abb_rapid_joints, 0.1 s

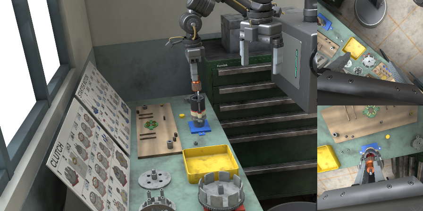R joints 130 14 -111 110 -66 33 6, 459 -100 1021, -1 0 -100, -1 -100 0, 20. L joints 162 41 -113 130 -78 58 -157, 320 271 1160, 0 0 -100, -47 88 0, 110. Torso joints 636. Base. Camera 638 1266 1490, -2 -92 -39, -99 6 -10
T_ROB_R: MoveAbsJ [130.3,13.9,-111.1,109.9,-66.4,33.4,6.0], vmax, fine, tool0;
T_ROB_R: g_MoveTo 20.1;
T_ROB_L: MoveAbsJ [162.4,40.6,-112.7,129.7,-77.6,58.1,-157.4], vmax, fine, tool0;
T_ROB_L: g_MoveTo 110.0;
Set_torso [636.1];
Set_base [0.0,0.0,0.0];

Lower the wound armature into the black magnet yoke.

T_ROB_R: MoveAbsJ [129.1,13.9,-111.3,110.5,-65.9,31.9,6.6], vmax, fine, tool0;
T_ROB_R: g_MoveTo 0.4;
Set_base [0.1,0.0,0.0];
